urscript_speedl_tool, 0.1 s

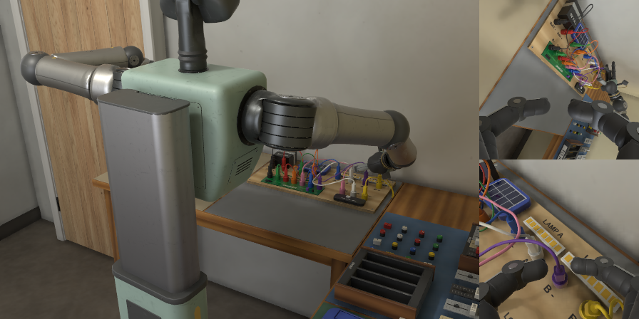R 434 778 1665, -25 54 80, 95 -2 32, 21, tips 0 -20 129, 23 101 131, 0 19 130, -23 102 129. L -139 563 1679, 69 69 19, 70 -71 6, 16, tips 0 18 129, 23 -101 131, 0 -16 131, -23 -103 129. Base. Camera 849, -1 40 92, 100 3 0

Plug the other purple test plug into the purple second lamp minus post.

speedl(in_tool([0.050, 0.001, -0.103, 0.00, 0.00, 0.00]), a=5) # right
rq_move(206) # right
set_thumb([0.000, 0.000, 0.000]) # right
set_index([0.000, 0.000, 0.000]) # right
set_middle([0.000, 0.000, 0.000]) # right
set_ring([0.000, 0.000, 0.000]) # right
speedl(in_tool([0.000, 0.000, 0.000, 0.00, 0.00, 0.00]), a=5) # left
rq_move(222) # left
set_thumb([0.000, 0.000, 0.000]) # left
set_index([0.000, 0.000, 0.000]) # left
set_middle([0.000, 0.000, 0.000]) # left
set_ring([0.000, 0.000, 0.000]) # left
set_base([0.000, 0.000, 0.00])
